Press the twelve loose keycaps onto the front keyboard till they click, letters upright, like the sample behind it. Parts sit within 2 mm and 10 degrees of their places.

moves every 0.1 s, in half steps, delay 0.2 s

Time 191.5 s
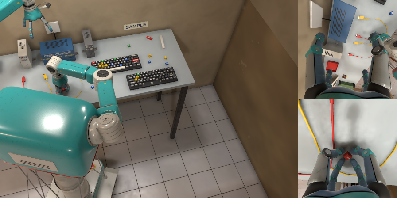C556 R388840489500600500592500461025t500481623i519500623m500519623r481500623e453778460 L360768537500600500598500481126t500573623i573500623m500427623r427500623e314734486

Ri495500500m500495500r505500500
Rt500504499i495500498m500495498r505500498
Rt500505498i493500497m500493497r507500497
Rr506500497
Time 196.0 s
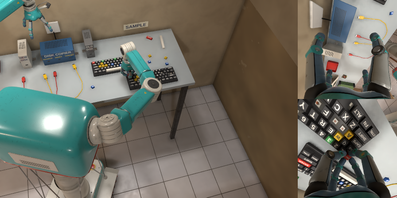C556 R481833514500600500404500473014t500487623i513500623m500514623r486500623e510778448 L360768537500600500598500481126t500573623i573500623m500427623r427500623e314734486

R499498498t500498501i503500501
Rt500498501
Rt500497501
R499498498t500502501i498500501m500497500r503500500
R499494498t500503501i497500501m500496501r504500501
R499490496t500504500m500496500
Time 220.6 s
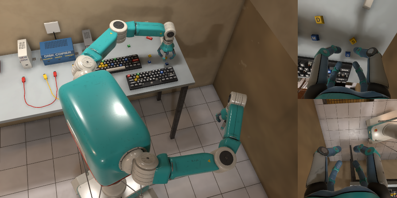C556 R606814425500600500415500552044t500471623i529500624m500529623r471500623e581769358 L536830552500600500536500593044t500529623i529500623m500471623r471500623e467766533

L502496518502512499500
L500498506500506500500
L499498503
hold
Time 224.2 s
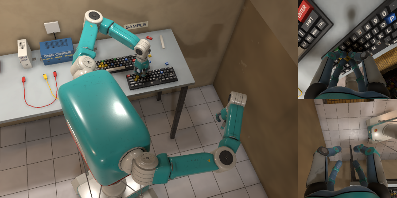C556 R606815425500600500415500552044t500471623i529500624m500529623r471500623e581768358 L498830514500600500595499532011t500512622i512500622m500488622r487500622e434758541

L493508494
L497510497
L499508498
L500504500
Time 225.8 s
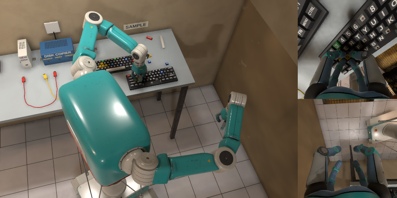C556 R606815425500600500415500552044t500471623i529500624m500529623r471500623e581769358 L496833510500600500597500526015t500515623i514500622m500486622r485500622e433760541

hold
Lr500500501
Lr501500500
Li502500501
hold
Lt500498501i500500501m500501501r502500501
L497494499t500496501i497500501m500503501r503500501
L497490497r504500501
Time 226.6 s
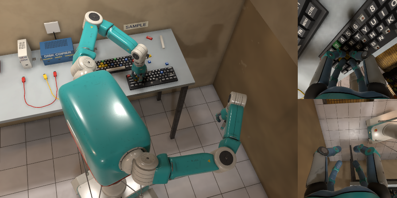C556 R606815425500600500415500552044t500471623i529500624m500529623r471500623e581769358 L496833510500600500597500526016t500515623i514500622m500485622r485500622e433760541

L497490499t500495500i495500500m500504500r505500500
L497492499t500494500i495500500m500505500r506500500
Lt500494500i495500500m500505500r506500500
Lt500494500i495500500m500505500r506500500
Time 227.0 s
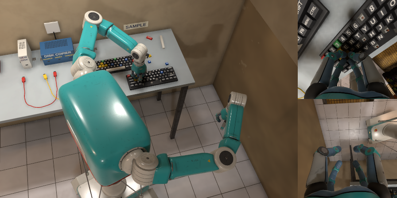C556 R606815425500600500415500552044t500471623i529500624m500529623r471500623e581769358 L495832510500600500597500526008t500510624i511500623m500488623r489500624e433759541

L500500500t500495499i494500499m500505499r507500499
L500502500i494500499m500506500r506500499
L499508498t500494497i492500496m500506497r508500496
L497514499t500493496i491500495m500507496r509500495
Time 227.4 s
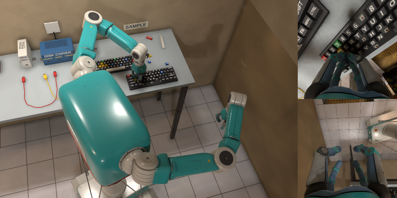C556 R606815425500600500415500552044t500471623i529500624m500529623r471500623e581769358 L496832510500600500597500526001t500506625i508500625m500492624r492500625e433759541

L497518499t500490495i487500493m500511493r513500492
L497520499t500482489i476500484m500523485r525500484
L497524499t500475482i467500473m500532474r534500472
L497526499i466500472m500532473
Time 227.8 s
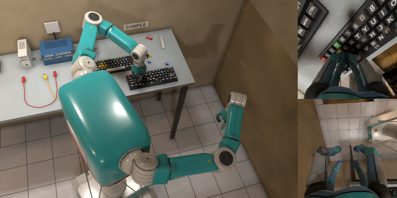C556 R606814425500600500415500552044t500471623i529500624m500529623r471500623e581769358 L496833510501600500597499526000t500506624i508500624m500492624r492500624e433760541

L497528499
hold
hold
L497512499t500478484i469500475m500529476r531500475
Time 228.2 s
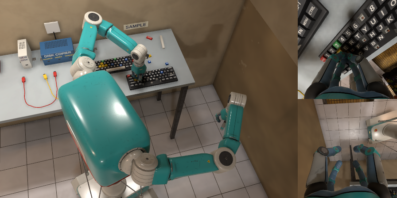C556 R606814425500600500415500552044t500471623i529500624m500529623r471500623e581769358 L496833510501600500597499526000t500505624i508500624m500492624r493500624e433760541

L498498501t500494493i486500489m500513489r514500489
L500484504t500514498i510500497m500490497r490500497
L503474514502498499500t500523499i521500499m500479499r479500499
L511476536502494499500m500478502r479500501
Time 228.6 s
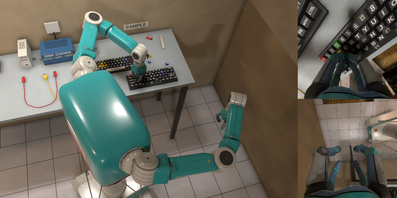C556 R606815425500600500415500552044t500471623i529500624m500529623r471500623e581769358 L496833510500600499597500526000t500506623i507500623m500493622r492500624e433760541

L518488560500492500500
L523496575500492500500
L525498580500490500500
L526498582500490500500
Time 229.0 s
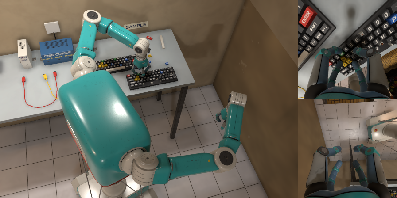C556 R606814425500600500415500552044t500471623i529500624m500529623r471500623e581769358 L499829520500600500595500530041t500528623i527500623m500473623r473500623e432758541

L526498582500490500500
L526496582500490500500
L526496582502490499500
L525498580502490499500
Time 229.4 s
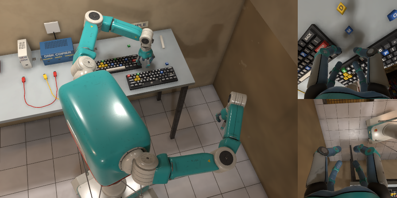C556 R606814425500600500415500552044t500471623i529500624m500529623r471500623e581769358 L505830538499600500593501537044t500529623i529500623m500471623r471500623e434759541

L523498573502490499500
L518496560501492497500
L514496544
L508498527500498500500
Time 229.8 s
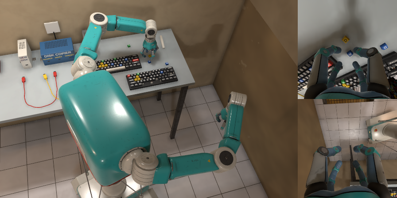C556 R606815425500600500415500552044t500471623i529500624m500529623r471500623e581769358 L511830555500600500590500544044t500529623i529500623m500471623r471500623e441761541

L502498512
hold
L500496500
hold
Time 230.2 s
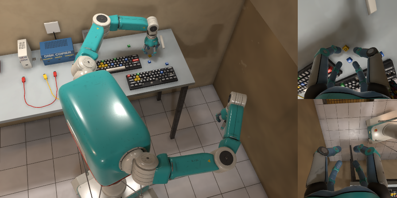C556 R606815425500600500415500552044t500471623i529500624m500529623r471500623e581769358 L512830560500600500589500546044t500529623i529500623m500471623r471500623e444762540

hold
hold
L494514502t500492500i492500500m500508500r509500500
L490532508500498500500t500489500i488500500m500512500r513500500
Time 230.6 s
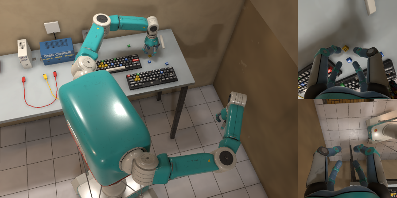C556 R606815425500600500415500552044t500471623i529500624m500529623r471500623e581769358 L513830560500600500589500546044t500529623i529500623m500471623r471500623e445762540

L492544507t500488500i488500500m500512500r513500500
L496544501t500489500i488500500m500512500r507500499
L499530498t500495500i494500500m500505500r507500499
L497514499t500496500i495500500m500505500
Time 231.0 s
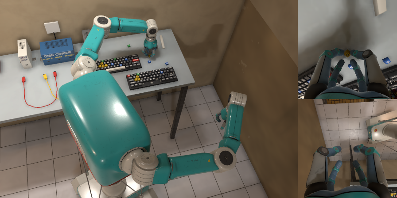C556 R606815425500600500415500552044t500471623i529500624m500529623r471500623e581769358 L511837562500600500589500546022t500517623i518500624m500482623r483500624e445765540

Lt500497498i494500497m500505497r507500497
Lt500496498i493500497m500507497r508500497
hold
hold
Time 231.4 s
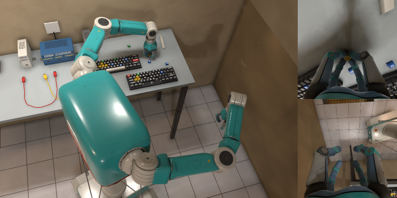C556 R606814425500600500415500552044t500471623i529500624m500529623r471500623e581769358 L511840562500600500589500546012t500512623i512500623m500487623r487500623e445767539

hold
L499480498r506500497
L499460496
L496448489e489466504
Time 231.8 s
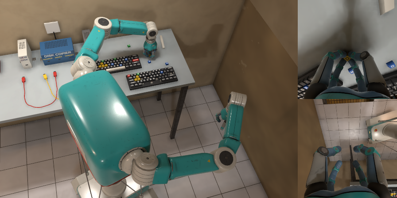C556 R606815425500600500415500552044t500471623i529500624m500529623r471500623e581769358 L511840561500600500589500546011t500512622i512500623m500487623r488500623e445767539

L492452473500504500500
L487466441502508499500
L479486408500512500500
L472494383500514500500
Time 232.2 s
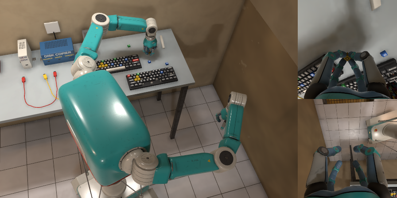C556 R606814425500600500415500552044t500471623i529500624m500529623r471500623e581768358 L510830557500600500590500545011t500512622i512500623m500487623r488500623e443761540

L470496372500514500500
L470498372498516501500
L473498380498516501500
L477498402498512501500
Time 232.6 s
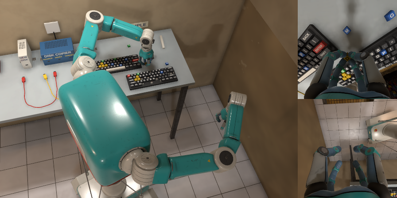C556 R606815425500600500415500552044t500471623i529500624m500529623r471500623e581769358 L505830532500600501594499535011t500512622i512500623m500487623r488500623e436758541

L483498425500508500500
L490500457500506500500
L495504481
L497508492
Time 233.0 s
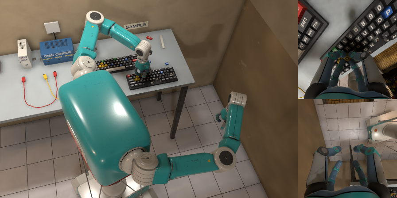C556 R606815425500600500415500552044t500471623i529500624m500529623r471500623e581769358 L500830513500600501596500527011t500512622i512500623m500487623r488500623e436759541

L499510496
L499506498
L498502501
L498500501
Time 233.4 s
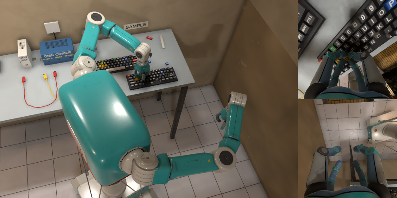C556 R606815425500600500415500552044t500471623i529500624m500529623r471500623e581769358 L500832511500600500597500526011t500512622i512500623m500487623r488500623e437760541

hold
hold
L500502500t500498499i496501498m500504498r505501498
L500504500t500499499i499500499m500501499r502500499
L500502500t500501500i501500500m500499500r499500500
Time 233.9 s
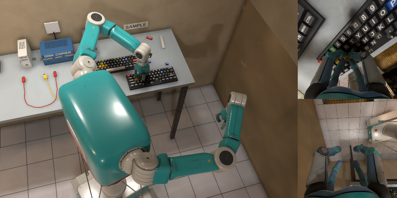C556 R606815425500600500415500552044t500471623i529500624m500529623r471500623e581769358 L500832511500600500596500526011t500512622i512500623m500487623r488500623e437761541

Lt500502500i502500500m500498500r498500500
Lt500503500i503500500m500497500r497500500
Lt500502500m500498500r498500500
Lt500501500
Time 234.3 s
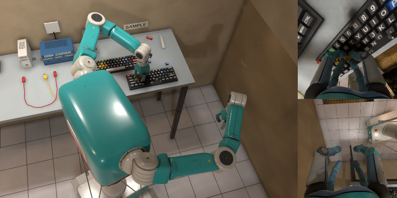C556 R606815425500600500415500552044t500471623i529500624m500529623r471500623e581769358 L500833511500600500596500526014t500514623i513500623m500486623r486500623e437761541

Lr498500500
hold
Lr499500500
Lt500497501i497500501m500503501r503500501
L499494498t500496501i496500501m500504501
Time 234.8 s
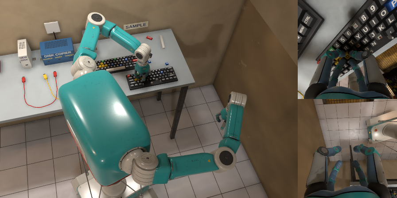C556 R606815425500600500415500552044t500471623i529500624m500529623r471500623e581769358 L500833512500600500597500526017t500515623i515500623m500485623r484500623e437761541

L499490496t500496500r504500500
Lt500495500i494500500m500506500r506500500
L499494498t500495500i494500500m500506500r506500500
Lt500495500i494500500m500506500r506500500
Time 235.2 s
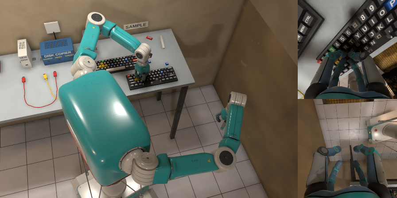C556 R606815425500600500415500552044t500471623i529500624m500529623r471500623e581769358 L500832511500600500597500526010t500512623i512500624m500488624r487500623e437761541

Lt500495499i493500499m500507499r506500499
L498500501t500498499i496500498m500504498r503500498
L498502501t500495498i492500496m500508496r508500496
L497508499t500495497i492500495
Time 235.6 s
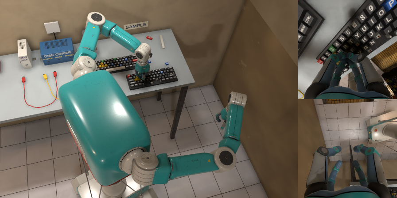C556 R606815425500600500415500552044t500471623i529500624m500529623r471500623e581769358 L500832511500600500596500526001t500507624i508500625m500492625r492500624e437761541

L499514498i492500496
L499518498
L499522498
L500524500t500492496i487500493m500511494r513500493
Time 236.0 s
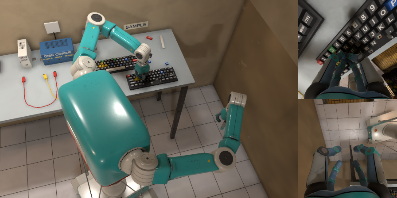C556 R606814425500600500415500552044t500471623i529500624m500529623r471500623e581769358 L500833511500600501596500526000t500507623i508500624m500494623r492500624e437761541

L500526500t500490495i483500491m500515492r516500491
Lt500489494i482500490m500516491r517500490
Lt500488493i481500489m500517490r518500489
Li480500488m500518489r519500488
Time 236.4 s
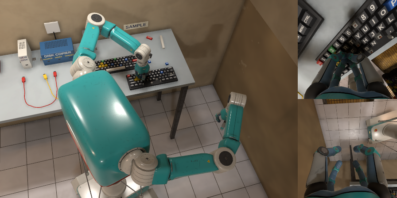C556 R606814425500600500415500552044t500471623i529500624m500529623r471500623e581769358 L500833511501600501596499526000t500506623i508500624m500494623r492500624e437762541

Lt500487492i479500486m500519488r521500487
hold
L497512499t500495495i488500492m500509493r512500492
L498498501t500510499i506500498m500490499r493500498
